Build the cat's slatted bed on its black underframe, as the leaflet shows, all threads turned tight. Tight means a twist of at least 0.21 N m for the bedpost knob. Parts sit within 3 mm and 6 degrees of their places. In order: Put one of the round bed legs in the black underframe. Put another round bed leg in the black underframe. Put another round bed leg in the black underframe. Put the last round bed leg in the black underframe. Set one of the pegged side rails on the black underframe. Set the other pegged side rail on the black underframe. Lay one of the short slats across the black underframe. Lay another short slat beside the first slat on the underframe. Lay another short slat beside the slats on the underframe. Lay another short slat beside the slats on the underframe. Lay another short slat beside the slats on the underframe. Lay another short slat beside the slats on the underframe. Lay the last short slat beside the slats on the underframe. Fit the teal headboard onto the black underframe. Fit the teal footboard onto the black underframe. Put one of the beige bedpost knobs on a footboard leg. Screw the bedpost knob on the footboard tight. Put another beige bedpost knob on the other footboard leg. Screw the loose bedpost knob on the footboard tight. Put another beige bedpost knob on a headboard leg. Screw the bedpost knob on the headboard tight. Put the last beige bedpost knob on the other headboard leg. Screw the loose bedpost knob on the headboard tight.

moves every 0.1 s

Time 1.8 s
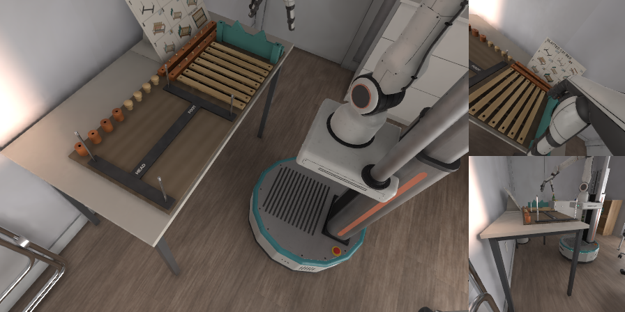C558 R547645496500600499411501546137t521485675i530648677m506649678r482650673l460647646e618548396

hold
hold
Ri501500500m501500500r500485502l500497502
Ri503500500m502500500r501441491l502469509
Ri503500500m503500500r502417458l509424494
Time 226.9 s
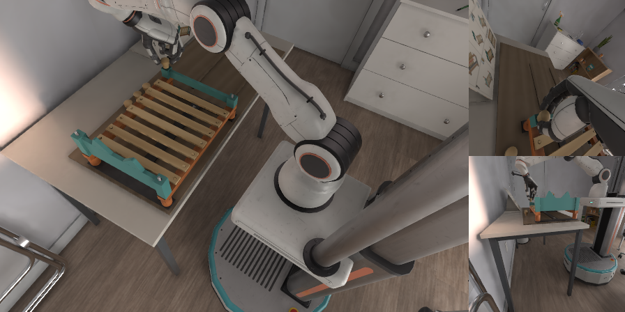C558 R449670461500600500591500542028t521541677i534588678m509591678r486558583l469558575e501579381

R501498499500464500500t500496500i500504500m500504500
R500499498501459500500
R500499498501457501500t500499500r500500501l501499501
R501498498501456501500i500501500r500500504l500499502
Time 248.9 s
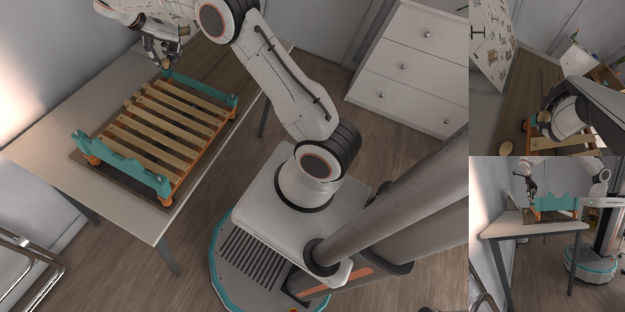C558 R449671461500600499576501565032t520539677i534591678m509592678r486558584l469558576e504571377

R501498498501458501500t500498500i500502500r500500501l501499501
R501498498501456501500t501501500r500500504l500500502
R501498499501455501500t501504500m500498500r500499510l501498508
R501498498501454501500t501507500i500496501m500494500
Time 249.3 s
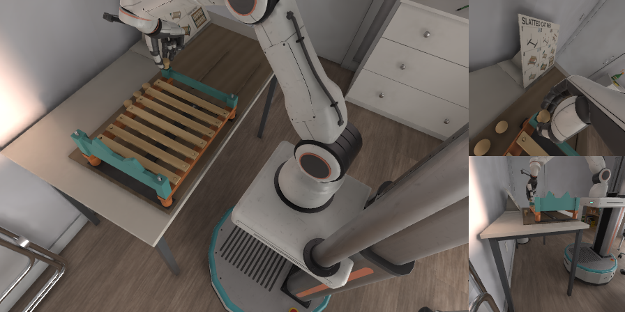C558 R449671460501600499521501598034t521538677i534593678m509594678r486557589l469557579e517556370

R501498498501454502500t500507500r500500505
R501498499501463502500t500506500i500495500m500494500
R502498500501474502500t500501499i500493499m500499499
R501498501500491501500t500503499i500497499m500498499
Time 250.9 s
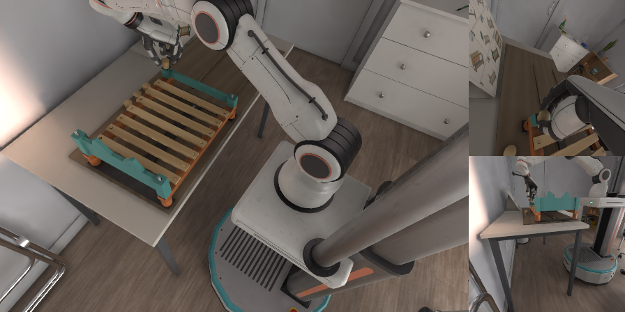C558 R449671460500600500592500540024t520543677i533587678m509589678r487557583l469558574e500580381

R501499500499504500500t501499500i500501500
R502499500499487500500t501498500i500502500m500501500
R501498499500473500500t500498500i500503500m500502500
R501499499500465500500t500496499i500505500m500505499r500500502l500499502
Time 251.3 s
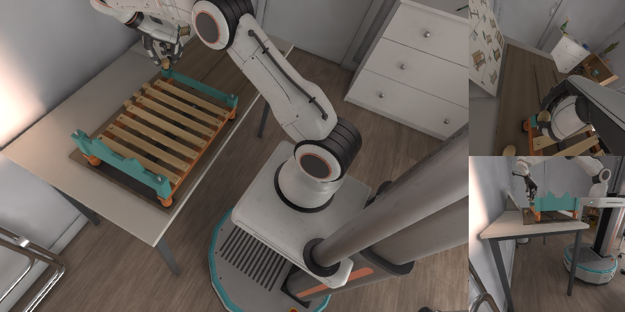C558 R449671461500600499586501551030t521540677i534589678m509591678r487557585l470558576e502576379

R501499498501459500500m500504499r499500504
R501499498501457501500t500499500m500502500r499500506l500499502
R500498497501456501500t500501500i500501500r500500506l500500502
R500498498501455501500r500500505l501499507
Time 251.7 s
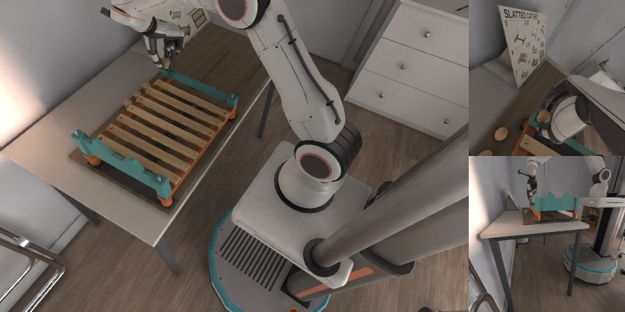C558 R449671460501600499539501592036t521538677i534593678m509595678r486557591l469557579e513559372

R501498498501454501500t500506500i500496500m500495500
R502499499500453501500
R502499499500461502500t500505500i500496500m500495500
R502498500501474502500t500500499i500496500m500495500
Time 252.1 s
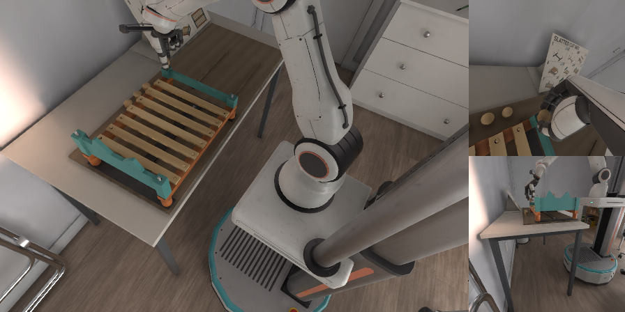C558 R449671460501600499475502597027t521542677i534590678m509590678r486557594l470556585e525550369

R501498500501490502500m500499500
R500498500500505501500t500504499i499500500m500498499
R500499500500520501500t501510498i499499499m500497498r500500497l500500497
R501499500500533500500t502515497i499496498m499494497r500500496l501500496
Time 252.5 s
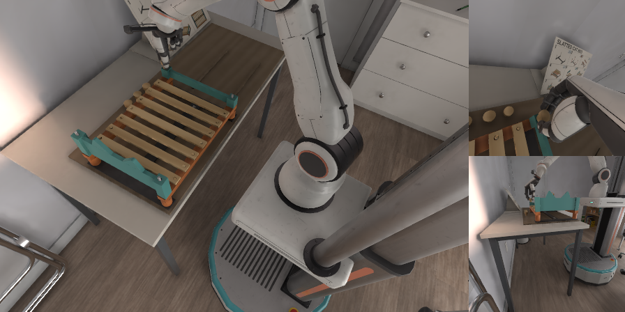C558 R449671460500600499479501598026t520542676i533589678m509589678r486557593l470556584e525550369

R500499500500540500500t503515496i500495498m499494497r500500496
R500499501500544499500t502514497r500500496l501501496
R500499501500545499500i499495499r500500496
R500499502500545499500r500501496l501501497
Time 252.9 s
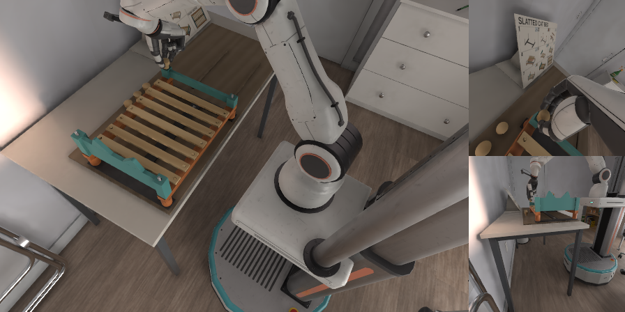C558 R449671460499600499540501592024t520543676i534588677m508588677r486557587l470557579e514558371

R501499502499544499500r500501496l500501497
R501499501499542499500
R501499501499540499500t503512497i500497499m500496499r500500497l500500498
R501499501499533499500t501504499i500499500m500498500r500500501l501500500
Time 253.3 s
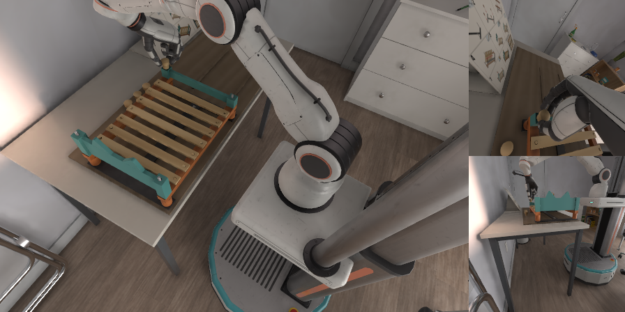C558 R449671460499600500587501550024t520543676i533588678m508588677r486558583l470558576e502576379

R501499501499523499500t500499500i500501500m500500499r500500502l501500502
R501500501499513500500t500498500m500501499
Rt501498500i500502500m500501499
Rt501498500i500503500m500502500
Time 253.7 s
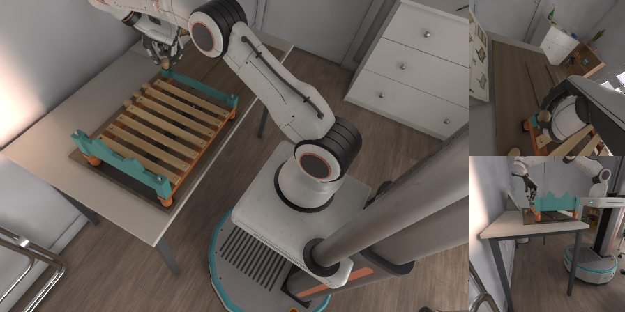C558 R449671461499600499596501529028t519541677i533589678m508590677r486558586l470557577e499586383

Rt500498500m500503500
Rt500498500
Rt501499500i500501500r500500503l500499502
Ri500502500m500501501
Rl499500504
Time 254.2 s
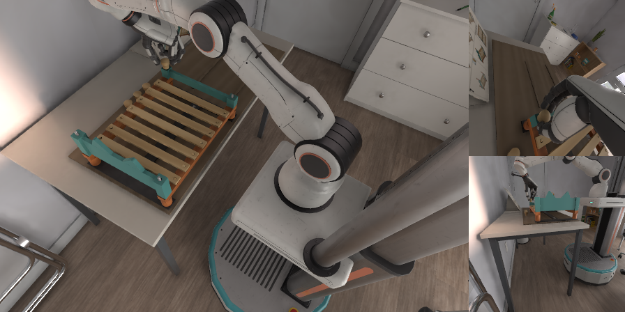C558 R449671461499600499596501530033t520539677i533593678m508593677r487557588l470557579e499586383

Rt501500500r499500503l500500502
R501499499500499500500m501500500l500500502
R502498499500493500500r500500503l500500502
R502497499501485500500r500500503
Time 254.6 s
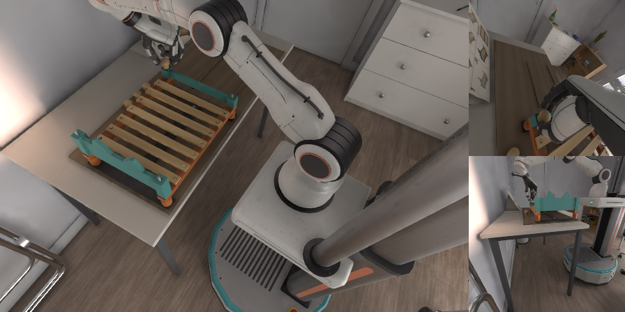C558 R449671461500600499594501534034t521539677i533594678m509594678r486557591l469557582e499584383

R501496499501475500500r500500503l501499502
R500497498500466500500
R500498498501461500500l501499501
R501498498501458501500
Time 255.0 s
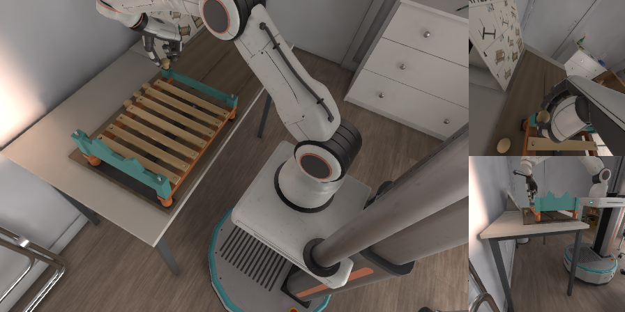C558 R449670460500600499569501572034t521539677i533594678m509594678r486557594l470556584e506568376

R501498498501456501500
R501498498501455501500
R500499498501454501500t500505500i500496500m500495500
R501499499501454501500
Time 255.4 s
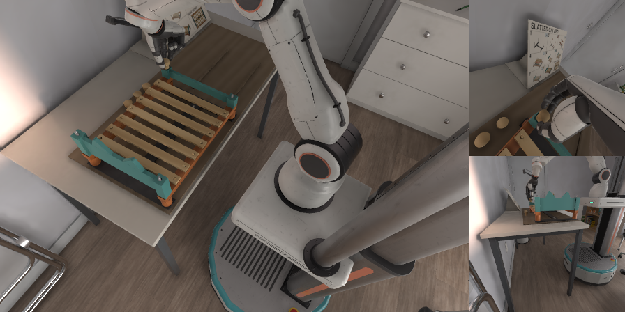C558 R449671460501600499509501600032t521540677i533593678m509593678r486557594l470556584e519554370

R502498499501459502500t500505500i500496500m500495500
R502498499500471502500t500499500i500496500m499500500
R501498500500485502500t500501499i500499500m500498499
R500498500500501501500t500507498i500498499m500496498r500500498l500500499
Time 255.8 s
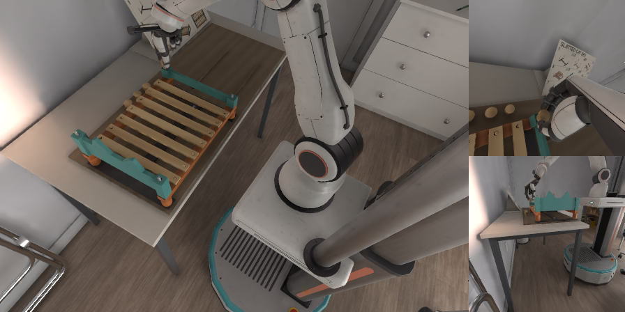C558 R449671460500600499465501594027t521542677i534589678m509590678r486557594l470556584e526549369

R501498500500516501500t501513497i499496499m500494498r500500496l501500496
R500499500500530500500t501510498i499497499r500500496
R500499500500539500500t501511498i499496499r500500496l501501496
R500499501500543499500t501512497i499495498m500493497r500500496l501501496
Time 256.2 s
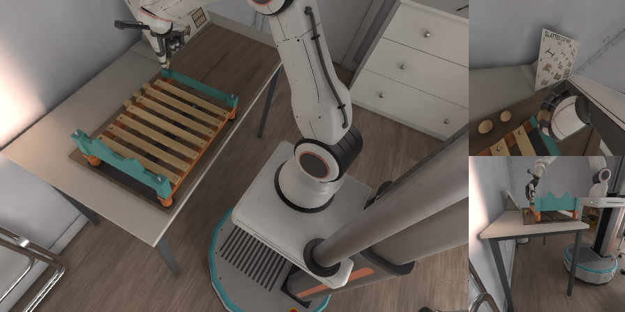C558 R449671460499600499503501600025t521544676i533589678m509589678r486557589l470556580e521552369

R500499501500545499500t502513497r500500496
R501499501500544498500r500501496l500501497
R501499501500544498500r500501496l500501497
R501499501499543499500
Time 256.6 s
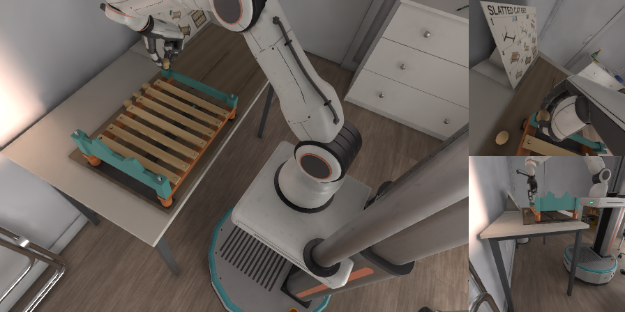C558 R449670460499600500565501576024t521543677i533588677m509589677r486557584l470558576e508565374

R501499501499539499500m499494498r499501496l500501497
R502499501499534499500t501507498i500498499m500497499r500500499l500500499
R502499501499526499500t501500500i500499500m501500500r500500502l500500501
Rt500499500i500501500m500501500
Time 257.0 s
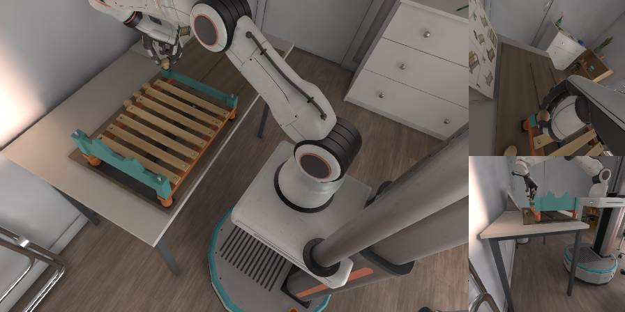C558 R449670460500600499593501536026t520542677i533588677m509589678r486558582l469558574e500582382

R501499500500495500500t501499500i500502500m500502500
R501499500500480500500t500499500i500503500m500502500
R501499499500469500500t500498500i500503500m500503500
R501499499501462500500i500501500
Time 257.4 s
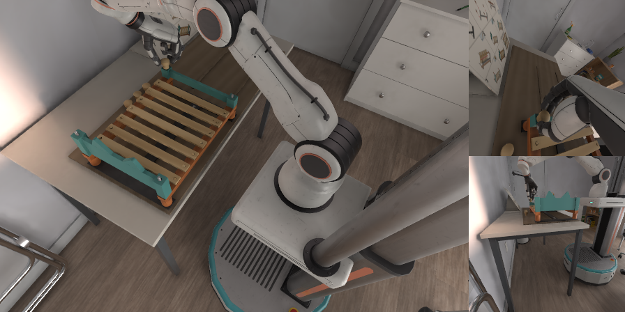C558 R449671461500600499582500557031t521539677i533591677m509592678r486558584l469558575e503574378

R501498498501458501500
R500498498501456501500
R501498498501456501500
R501499498501455501500t501505500i500500501m500497500r500499510l501497509
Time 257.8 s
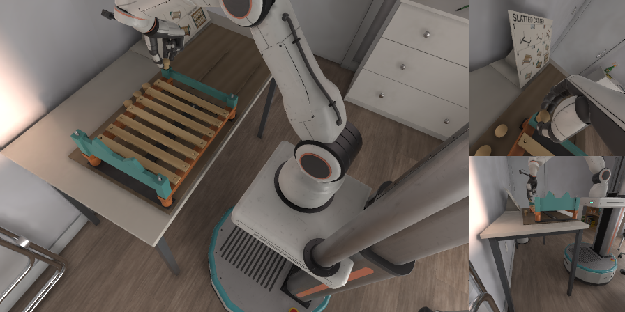C558 R449671460501600499531501595033t521539677i533591677m509593678r486558584l469558575e515557371

R501498498501455501500t501507500i500499501m500495500
R501498498500457502500i500498501m500495500
R502498499500466502500t500500499i500496500m500499500
R502498500501480502500i500495500
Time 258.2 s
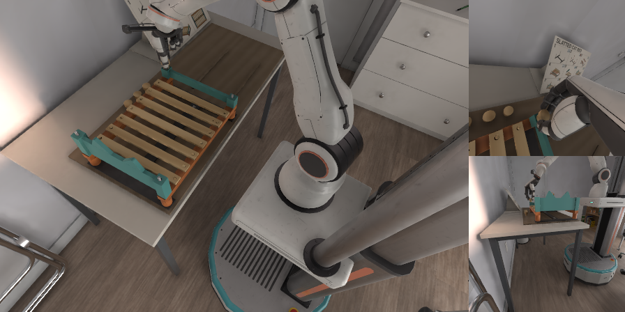C558 R449671459501600499471501596027t522543677i534590678m509590678r486557594l470555584e526550369

R501498500501497501500t500505499i500498499m500497499
R500499500500512501500t500512498i499497499m500495498r499501497l500501498
R500499500500526501500t501516497i499494498m499493498r500500496l501500496
R500499500500536500500t502516496i499493498m499492497r500500496l501501496
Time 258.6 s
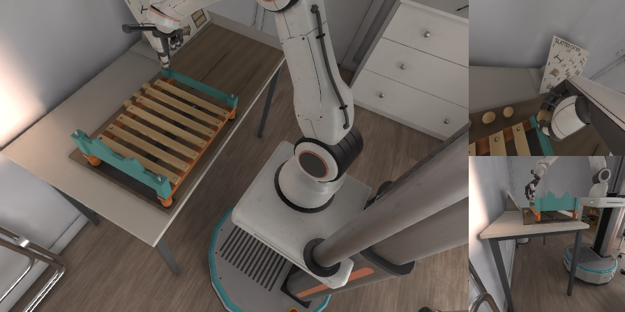C558 R449671459499600499483501599024t521544677i534589678m509590678r486557591l470556582e524550369

R500499501500543499500r500500496l501501496
R501499501500545499500r500500496l501501496
R501499501500545499500r500501496
R501499502499545499500m500494498r500501496l500501497
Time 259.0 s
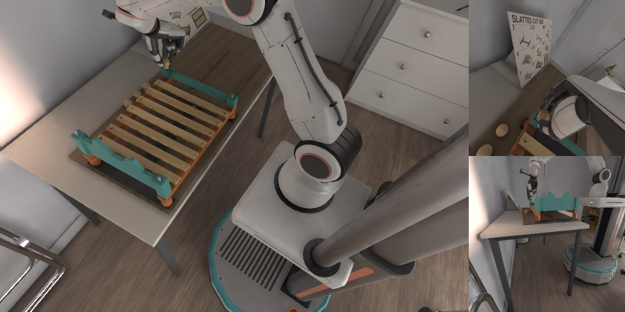C558 R449670460499600500546501589024t521544677i534588678m509588678r486557586l471557577e512559372

R501499502499543499500r500501496l500501497
R502499501499541499500
R502499501499537499500t502510498i499497499m500496499l500500499
R502499501499529499500t501502500i500499500m500499500r500500502l500500501
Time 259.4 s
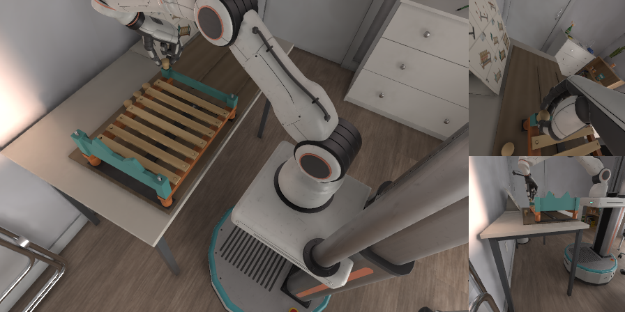C558 R449670460499600500589501546024t520543677i534588678m509589678r486558583l470558574e502577380

R502499500499517499500t501499500i500501500m500501500l500500502
R502500500500499500500t502499500i500502500
R501500500500483500500t501499499i500503500m500502499
R501498499500470500500t500499500i500503500m500503500
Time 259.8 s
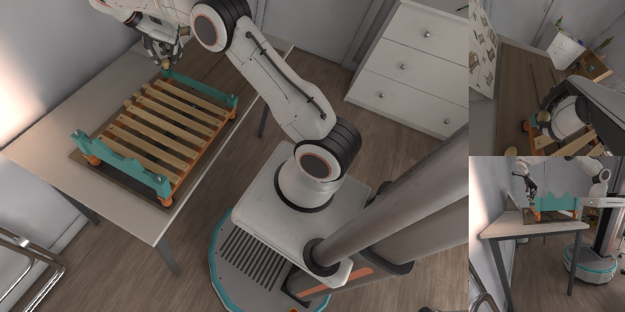C558 R449671461500600499590500544029t521540677i534590678m509590678r487558585l470558576e501579381

R501499499500463500500t500497500i500503500m500504500
R501498498501459501500t500497500
R500498498501456501500
R500498498501455501500i500501500r500499502l500499502
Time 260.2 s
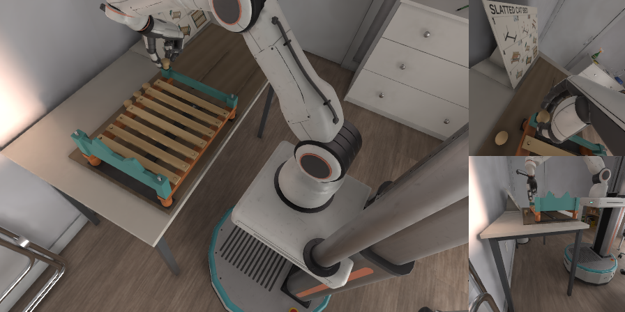C558 R449671460500600499550501587035t520537677i534593678m509594678r487558585l470558576e511561373

R501499498501455501500t501505499i500498500m500497500r499499509l500498508
R502499498501454501500t501508500i500496500m500495500
R502498498501455501500t501506500i500496500m500495500l501499505
R501498499500465502500t500499500i500495500m500495500
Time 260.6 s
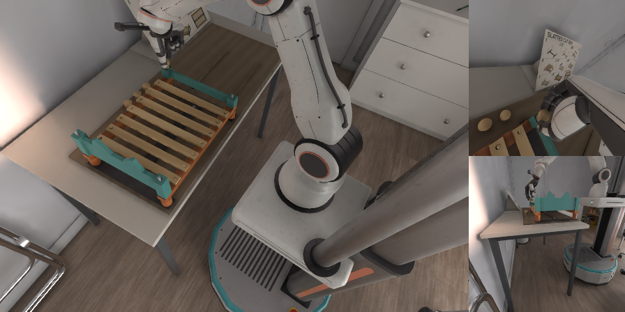C558 R449671460501600499484501599027t521542677i534590678m509590678r486557593l469555584e523551369

R501498500500477502500t500502499i500499500m500499499
R501498500500494502500t500508498i499498499m500497498r500501499l500500499
R501498499500508501500t501514497i499497499m500496498r500500496l501500496
R500498500500523500500t501514497i499495499m500494498r500500496
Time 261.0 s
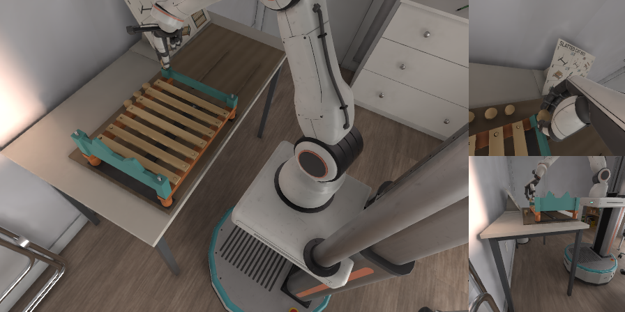C558 R449671459500600499471501596025t521544676i534589678m509590678r486557592l470555583e526550369

R500498500500535500500r500500496l501501496
R500499501501541500500t503513496i499494498m500493497r500500496l501501496
R501498501500544499500r500501496
R500498501500545499500t506514496m500494498r500501496l500501497
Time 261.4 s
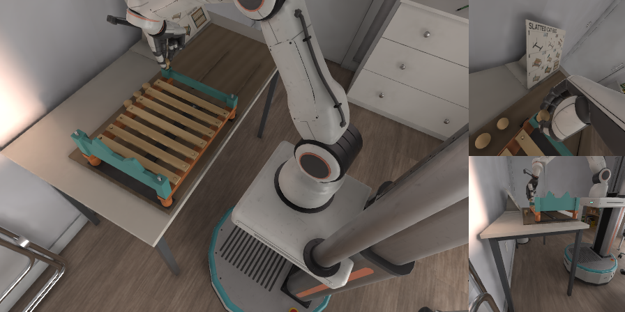C558 R449671460499600499527501596024t518543676i534588678m509588677r486557587l470556578e516556370

R500498501500545499500m500496499r500501496l500501497
R500498501499544499500
R500499502499542499500t508515497i499496499r500501496l500501497
R501500502499539499500t506510498i499497499m500497499r500501498l500501498
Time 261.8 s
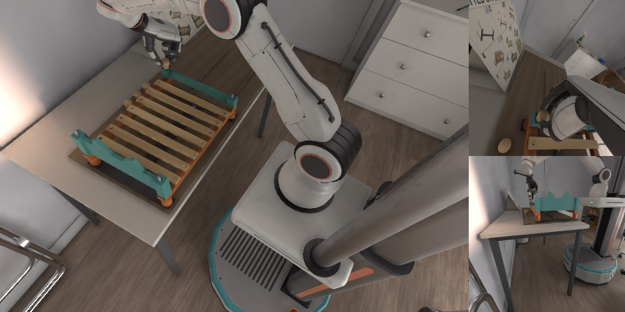C558 R449670460499600500580501560024t519543676i534587677m509589678r486558582l470558574e504571377

R502501501499531499500t501503499i500499500m500498499r500500501l500500501
R502501500498521499500t498499499i500501500m500499499
R502501499499511500500i500502500m500500499
Rt499499500i500503500m500501499
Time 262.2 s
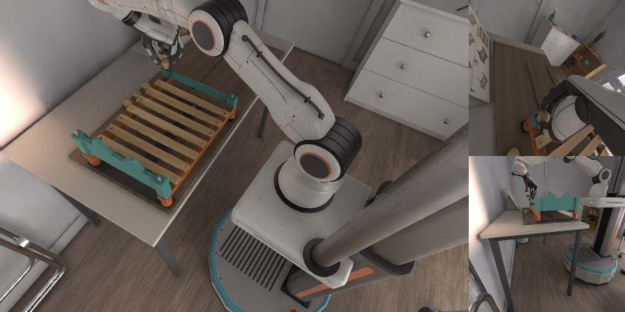C558 R449670461500600500595500530027t518541676i534588677m509590678r486558583l469558575e499584383

R501500499499501500500t500498500i500504500m500502500
Rt500497500m500503500
Rt500498500m500502500
R501499499500498500500t502499500i500501500m500502500r500499503l500499502
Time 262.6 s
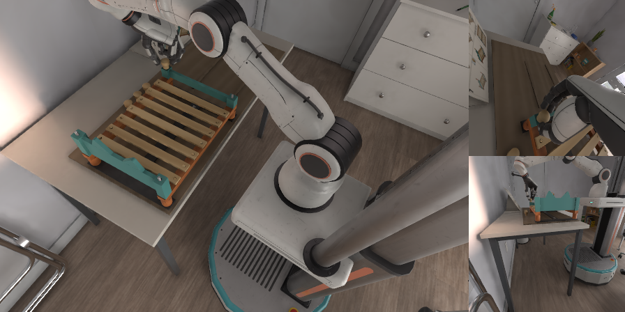C558 R449671460500600499596501529033t518538676i534592677m509593677r486558583l469558575e499586383

R501499499500491500500i500502501r500500505l500500504
R501499499501482500500t503500501r500500505l500500505
R501498499501472500500r500500506l500500504
R501498499500465501500t501502501i500497500m499499501r500500506l501498505
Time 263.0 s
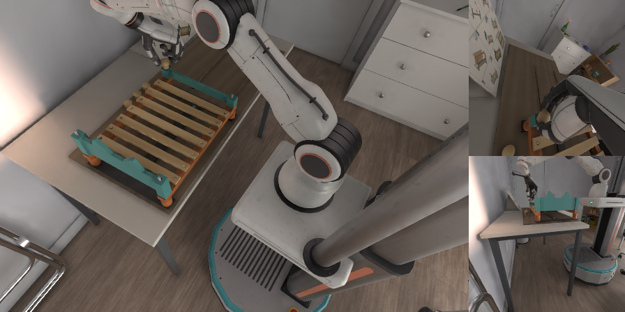C558 R449671461500600499585500553035t521538677i534594678m509594677r486557590l469557581e502575379

R500498499500461501500t501506500i500494500m499496501l501498504
R500498498501458501500t501507500i500494500
R501498497502464501500t500501500i500494500m500494500
R502498498501472501500t499500499i500494499m500494499
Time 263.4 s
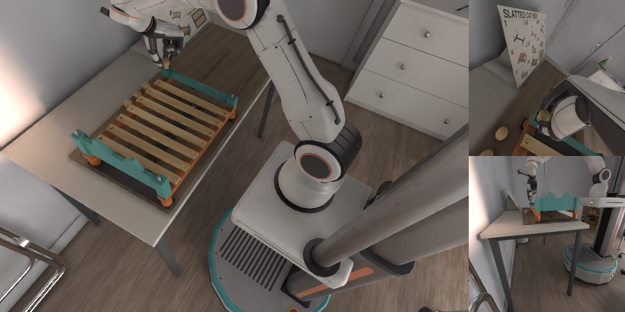C558 R449671460500600499543501590026t522542677i534588679m509590679r486557594l470555584e513559372

R501498499501483501500t500505499i500497499m500498499
Rt501518495i498492497m500495497r499500497l500501498
R500498499500500500500t502529491i497487495m500491495r499500496l501501496
R500498500500503500500t503532489i497484494m500487494r500500496
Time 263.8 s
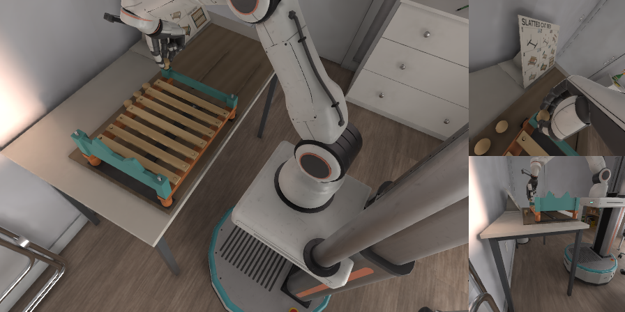C558 R449671460500600499529501596023t521544676i534588678m509588678r486557591l470556582e516556370

R501498500500509500500t502523493i498487496m500491496r500500496l501501496
R501498500500516500500r500500496l501501497
R501498500500522500500t504523493r500501496l501501497
R501498500500527500500m499490496r500501496l500501497
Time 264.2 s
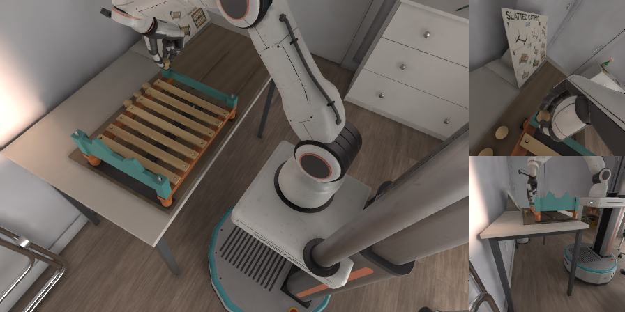C558 R449671460500600499549501587023t518544676i534586678m509589678r486558587l470557578e511561372

R502498500500528500500
R502498501499528499500t509526492i497488496m499488495r500501496l500501497
R502498501499529499500t510529491i497487496m499487495r500501496l500501497
R502499501499529500500t511532489i497485495m499486494l500501497
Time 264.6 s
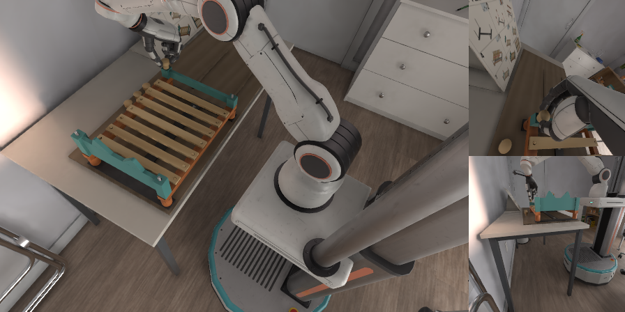C558 R449671460500600500580500559022t516544676i534585678m508588678r486559582l469559574e504572377

R502499500499527500500t512532489r499502498
R502499500499523500500t513532489
R502499500499514500500t514532489i496486495r499502499
R502499500499506500500
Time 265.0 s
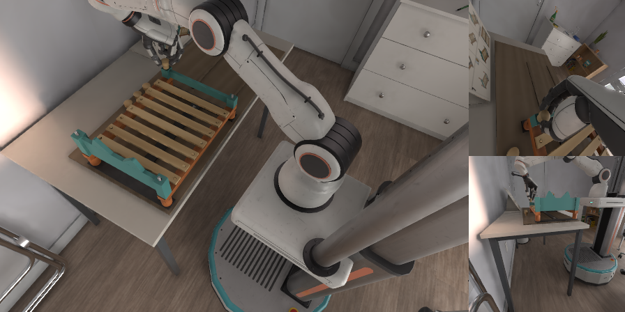C558 R449671460500600500595501531021t515545676i535585678m508588678r486560580l469559572e499584383

Rt516532489m500485494r500501499
hold
Rt515528491i496488495m500487495
R502498499t506512497i498495498m500495498
Rt500499500i500501500m499500500
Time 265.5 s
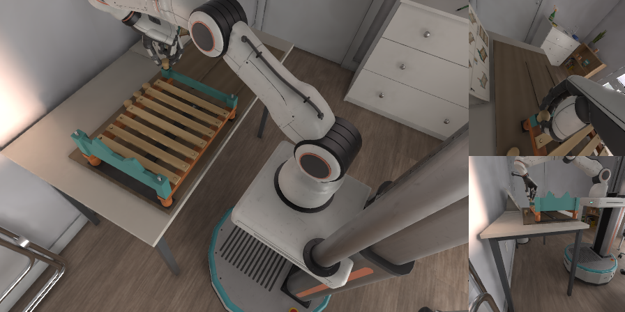C558 R449671460500600499595501531022t515544676i535585678m508588678r486561580l469559572e499585383

Rm500501500
R502498500t500499500i500501500m500502500
Rt500499500i500502500m500503500
Rt501497500i500505500m500505500r500499501l500500501
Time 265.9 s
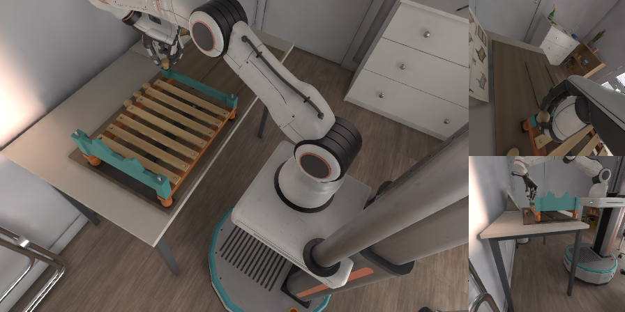C558 R449670461500600499595501530027t514541676i535587678m508591678r486561580l469559572e499585383

Rt504494500i500509500m500506500r500499502l500499502
Rt506495500i499507500m501504500r500497508l501497507
Rt505498500r500498506l501498505
Rl501498508
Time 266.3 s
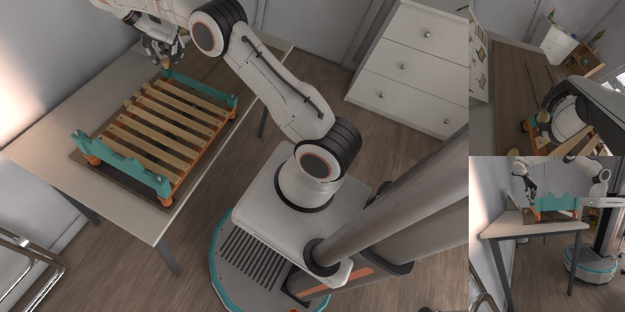C558 R449670461500600499595501530039t520536676i534596678m509596678r486558586l469557578e499585383

Rt501501500r500500503l501499506
Rl501499505
R501498499r500500503
Rr500500503
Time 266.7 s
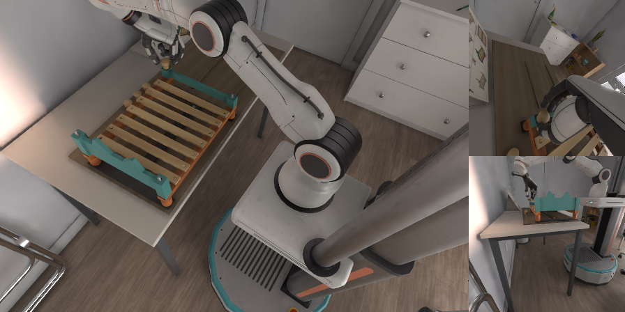C558 R449670461500600499595501530038t521537676i534596678m509596678r486558590l470555584e499585383

Rr500500503
Rr500500503
Rr500499502
R501491500500499500500
